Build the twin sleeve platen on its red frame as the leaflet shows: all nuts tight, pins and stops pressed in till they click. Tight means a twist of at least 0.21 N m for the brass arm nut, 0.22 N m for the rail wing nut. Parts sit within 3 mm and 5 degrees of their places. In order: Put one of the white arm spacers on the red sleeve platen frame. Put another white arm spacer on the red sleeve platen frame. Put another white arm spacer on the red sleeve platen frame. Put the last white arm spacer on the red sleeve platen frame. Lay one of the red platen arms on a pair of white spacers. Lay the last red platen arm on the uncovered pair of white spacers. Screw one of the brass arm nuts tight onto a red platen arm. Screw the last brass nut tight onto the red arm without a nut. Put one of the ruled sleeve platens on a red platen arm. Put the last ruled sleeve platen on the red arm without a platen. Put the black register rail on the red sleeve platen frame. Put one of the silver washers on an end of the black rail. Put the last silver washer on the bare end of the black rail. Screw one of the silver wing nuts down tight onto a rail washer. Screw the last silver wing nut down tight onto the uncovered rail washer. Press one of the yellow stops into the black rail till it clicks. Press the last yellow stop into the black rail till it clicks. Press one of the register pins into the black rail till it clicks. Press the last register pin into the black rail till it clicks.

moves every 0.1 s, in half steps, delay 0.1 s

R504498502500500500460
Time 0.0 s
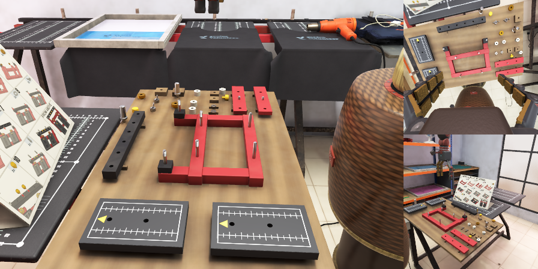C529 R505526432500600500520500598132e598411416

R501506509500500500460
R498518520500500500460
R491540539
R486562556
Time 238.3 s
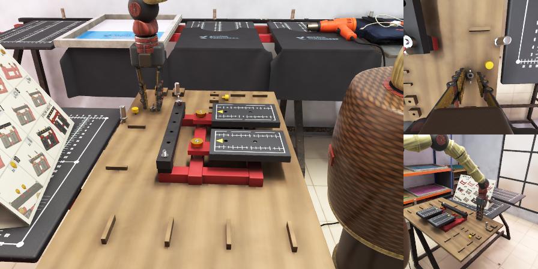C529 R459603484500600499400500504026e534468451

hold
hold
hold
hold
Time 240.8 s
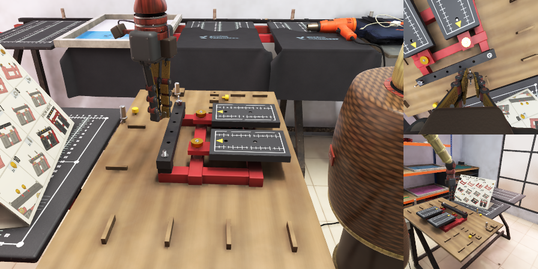C529 R476577409500600501470501404016e553436411

R521500421498470501500
R512504445498480501500
R510508467497488499500
R504506488
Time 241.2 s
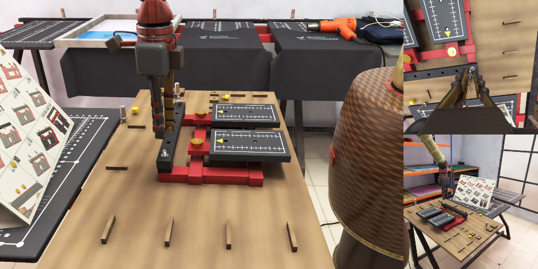C529 R479578396500600500487500401016e554436405

R503500498
hold
hold
hold
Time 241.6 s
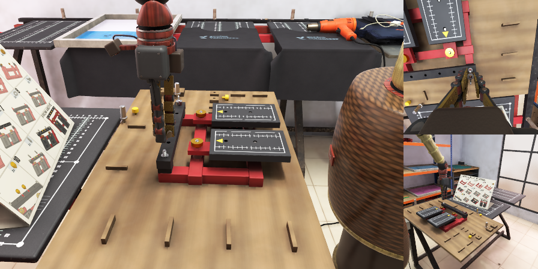C529 R479579396500600500487500401016e554436405

hold
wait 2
R502498503
hold
R502496503
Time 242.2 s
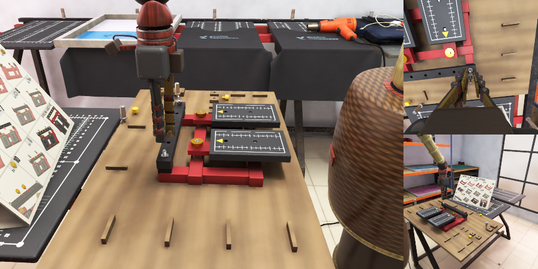C529 R479579396500600500487500401016e554436405

hold
hold
hold
R504508500
R506520501
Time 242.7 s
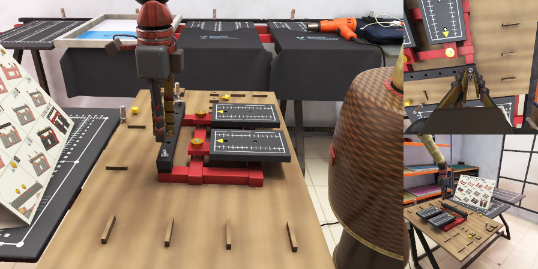C529 R479579396500600500487500401016e553437405

R506526501
R503522501
R503516501
R503510501
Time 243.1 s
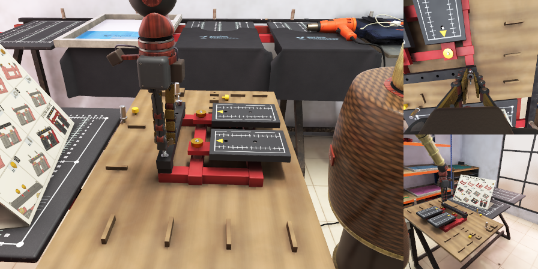C529 R479584396500600500487500401016e551439405

R501508502
R501506502
hold
R503498501
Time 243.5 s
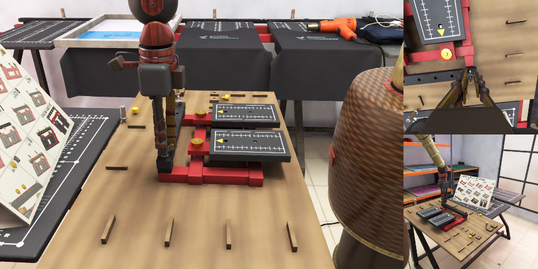C529 R479587396500600500487500401016e550440405

hold
hold
R501498502
R501500502
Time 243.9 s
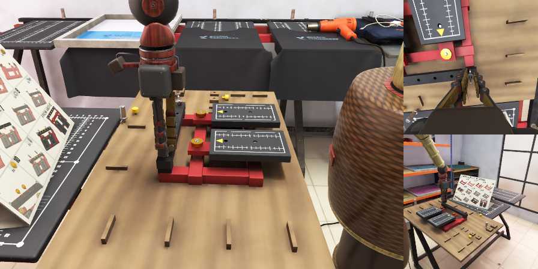C529 R479587396500600500487500401016e550441405

R503502501
R503500501500508500500
R503500501500550500500
R503500501500594500500
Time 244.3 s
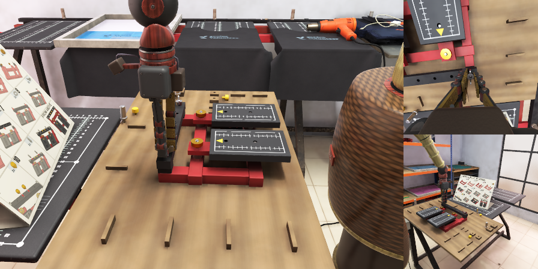C529 R479587396500600500481500402016e550441405

R503500501500618500500
R503500501500624500500
R503500501500626500500
R503500501500626500500
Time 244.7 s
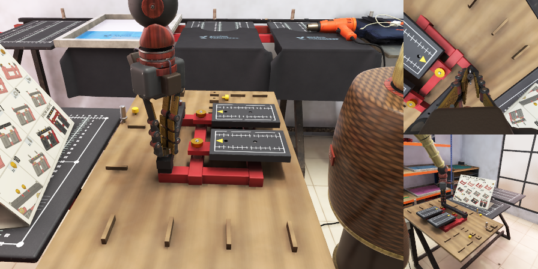C529 R479587396500600500414500448016e550441404

R504500500500624500500
R504500500498624501500
R504500500497626499500
R504500500497626499500
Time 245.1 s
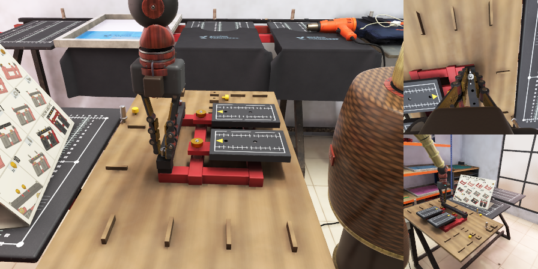C529 R479588396499600500406499535016e550441405

R504500500499624498500
R504500500500624500500
R504500500500626500500
R503500498498626501500
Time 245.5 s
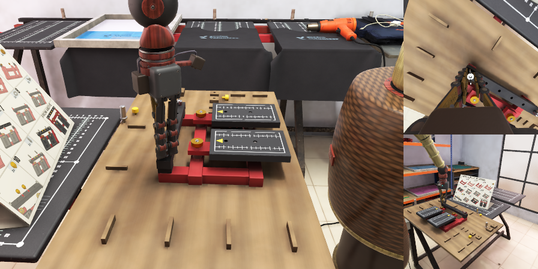C529 R479588396500600501469499595016e550441404

R503500498497624499500
R503500498497624499500
R503500498498626501500
R502500499498626501500
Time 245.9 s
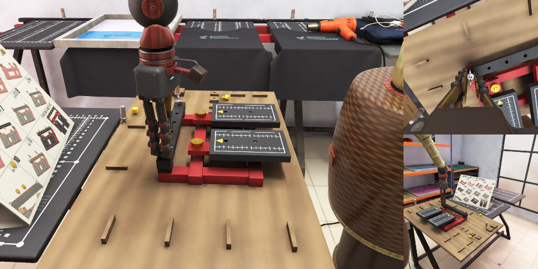C529 R479588396500600500555500583016e549441404

R502500499498624501500
R502500499498624501500
R502500499500626500500
R502500499500626500500
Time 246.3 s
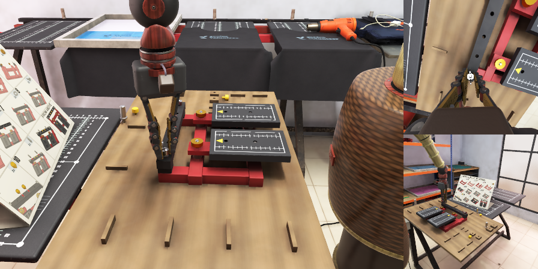C529 R479588396500600500600500509016e549441404

R502500499498624501500
R502500499498624501500
R501500502498626501500
R503500501500618500533
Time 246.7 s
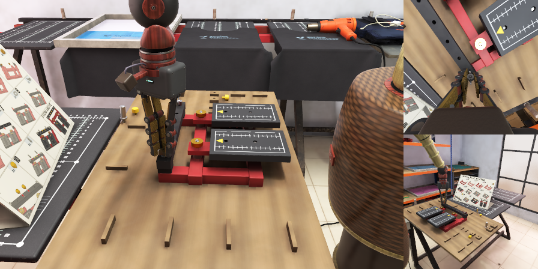C529 R479588396500600500569500427016e549441405

R503500501500574500500
R503500501500530500500
hold
hold
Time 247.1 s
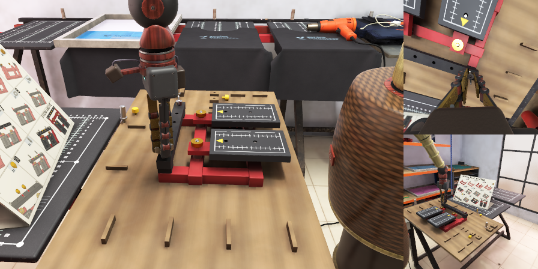C529 R479588396500600500530500405016e549441404

hold
hold
hold
hold
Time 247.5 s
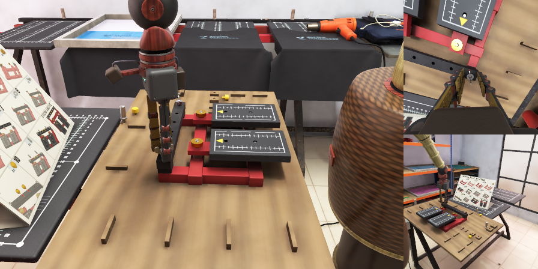C529 R479588396500600500530500405044e549441404

hold
R501496502498492501500
R501496502498452501500
R503496501500412500500
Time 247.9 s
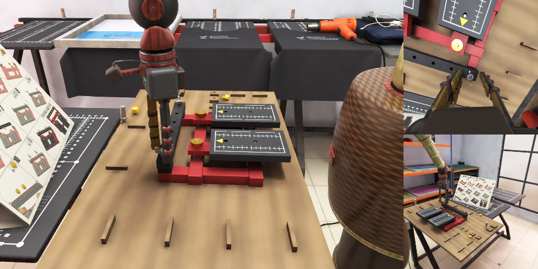C529 R479588396500600499536500407049e549441405

R503496501500390500500
R503496501500386500500
R502496503500386500500
R502498503500386500500
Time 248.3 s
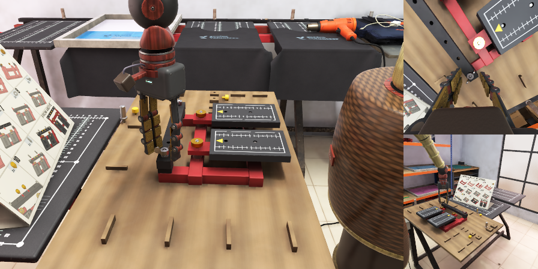C529 R479588396500600500591500460049e549441405

R503498501500386500500
R503496501498384501500
R503496501498384501500
R502496503500386500500
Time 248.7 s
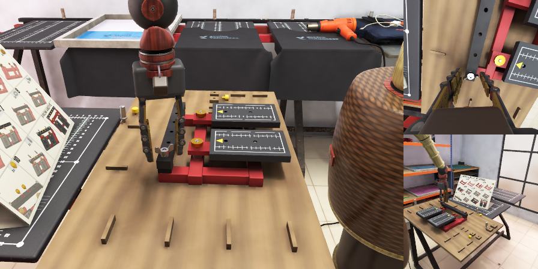C529 R479588396500600499591500541049e549441405

R502496503500386500500
R501496502500386500500
R503498501501386502500
R503498501501386502500
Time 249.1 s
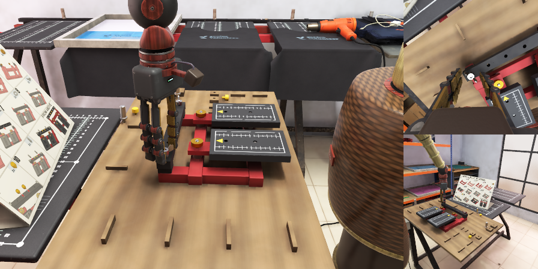C529 R479588396500600500531500595049e549441405

R503496501500386500500
R501496502500386500500
R501496502500386500500
R504496502500386500500
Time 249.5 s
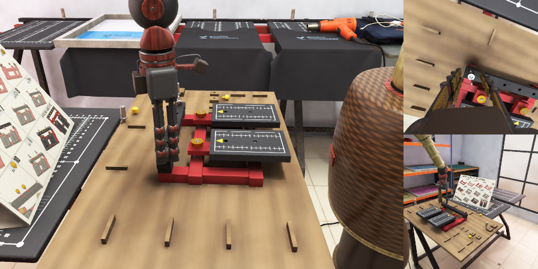C529 R479588396500600500450500587049e549441404

R503496501500386500500
R503496501498386501500
R503496501498386501500
R502496503500386500500
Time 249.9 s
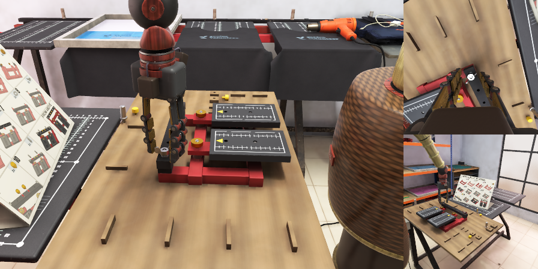C529 R479588396500600499402500521049e549441405

R501498502500384500500
R503498501500384500500
R503496501501386502500
R503496501499386503461
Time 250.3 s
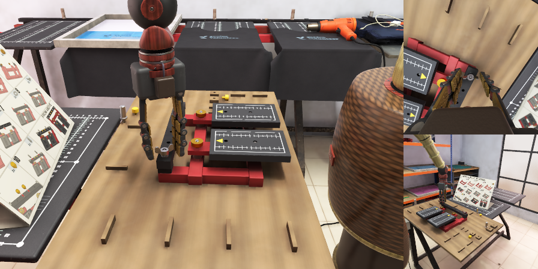C529 R479588396500600500419500441049e549441404

R503496501498386501500
R504496502500394500500
R501496502500432500500
R501496502500474500500
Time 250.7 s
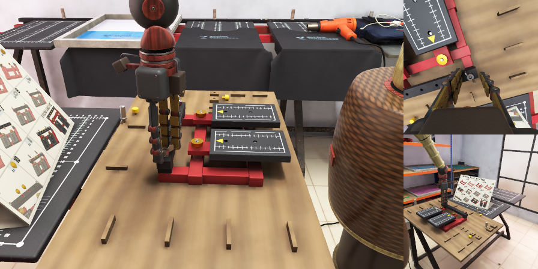C529 R479588396500600500483500401047e549441405

hold
hold
hold
hold
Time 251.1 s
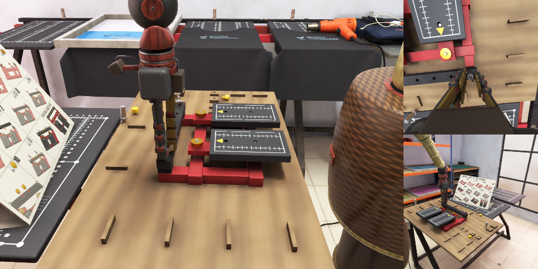C529 R479588396500600500488500401016e549441405

R503496501
hold
R503496501500500500494
R503496501500508500500
R503496501500546500500
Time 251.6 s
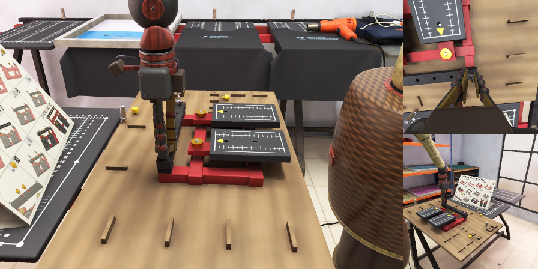C529 R479588396500600500487500401016e549441405

R503496501500588500500
R503496501500610500500
R503496501500614500500
R503496501500616500500
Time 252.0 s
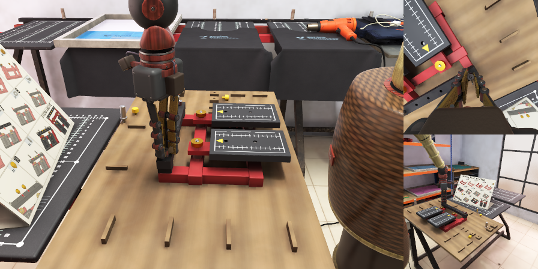C529 R479588396500600500431500427016e549441405

R503496501500616500500
R503496501500614500500
R503496501500614500500
R503496501500614500500
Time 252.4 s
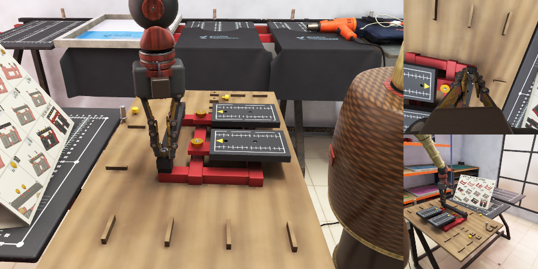C529 R479588396500600500400500502016e549441404

R503496501500616500500
R504496500497616499500
R504496500497614499500
R504496500500614500500
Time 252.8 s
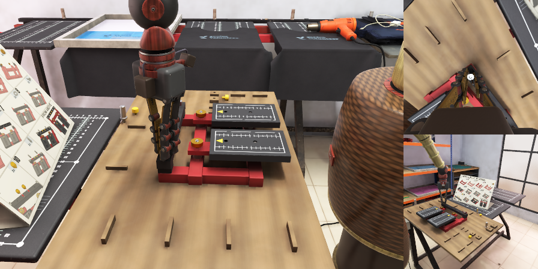C529 R479588396500600500435500576016e549441405

R504496500500614500500
R504496500497616499500
R504498500497616499500
R503498498497614499500
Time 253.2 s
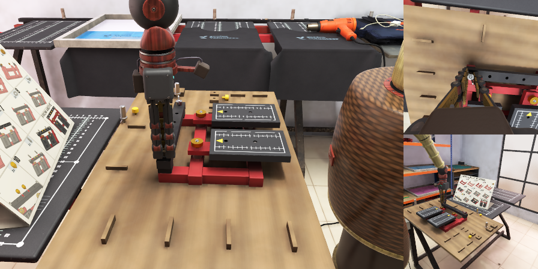C529 R479588396500600500512500599016e549441405

R503498498500614500500
R502498499500616500500
R502498499498616501500
R502498499498614501500
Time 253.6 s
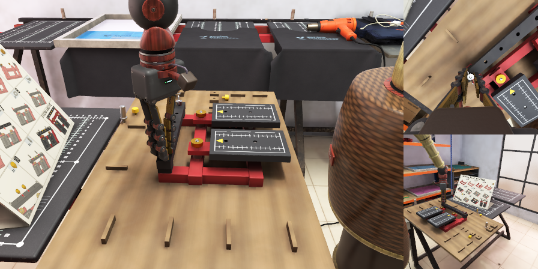C529 R479588396500600501582500557016e549441404

R502498499498614501500
R502498499498614501500
R502498499498614501500
R502498499498616501500
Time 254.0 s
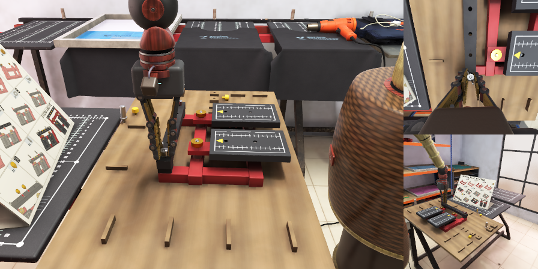C529 R479588396500600500598500478016e549441404

R502498499498616501500
R502498499500614500500
R502498499500606500533
R503498501500568500500
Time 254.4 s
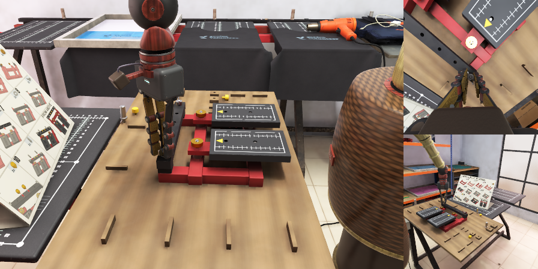C529 R479588396500600500550500413016e549441404

R503496501498528501500
hold
hold
hold
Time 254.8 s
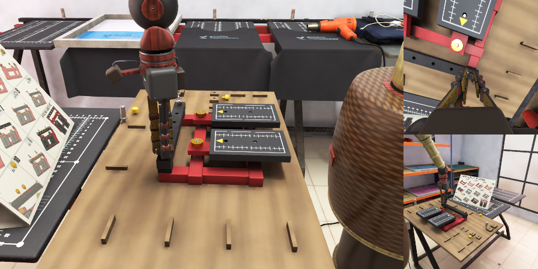C529 R479588396500600499530499405019e549441405

hold
hold
hold
hold
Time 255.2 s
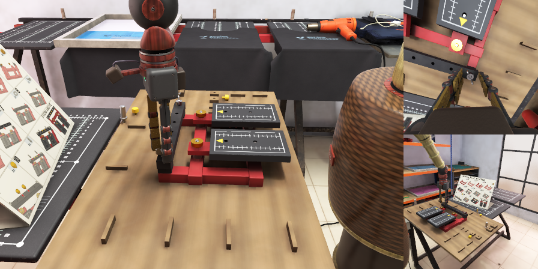C529 R479588396500600499530499405049e549441405

R503498501500490500500
R503498501501450502500
R501496502501406502500
R501496502500382500500
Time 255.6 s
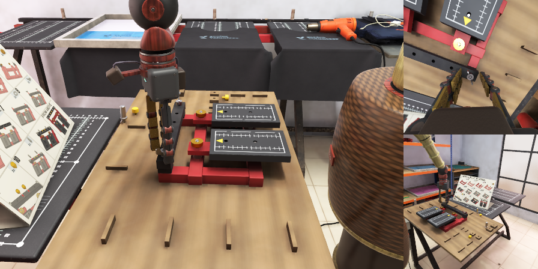C529 R479589396500600500552500415049e549441405

R501496502500376500500
R503498501500376500500
R503496501500376500500
R504496502500378500500
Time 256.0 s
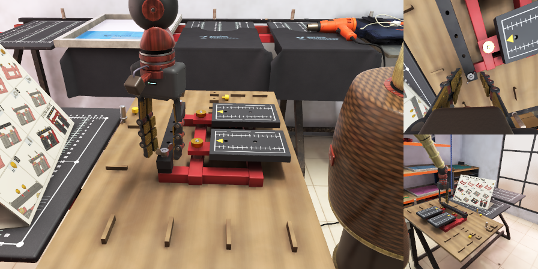C529 R479589396500600500599500488049e549441404

R504496502500378500500
R504496502500376500500
R501496502500376500500
R501496502500378500500
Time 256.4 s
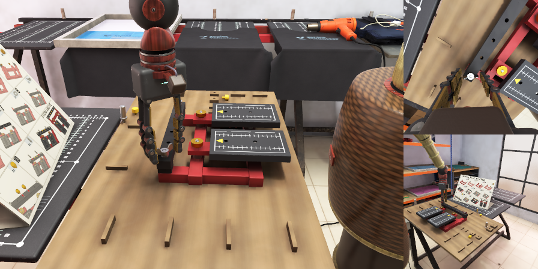C529 R479588396500600500571500570049e549441405

R501498502500378500500
R503498501500376500500
R503496501500376500500
R503496501500376500500
